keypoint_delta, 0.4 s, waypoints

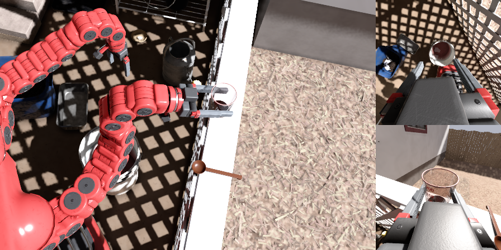R 176 928 527, 96 25 14, 14 0 -99, 62. L -173 1313 888, 1 100 0, 74 -1 -67, 80. Camera 2230, 7 90 44, 100 -8 0

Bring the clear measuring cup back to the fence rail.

R533539485504497493500497502 L500500500499500499500500501
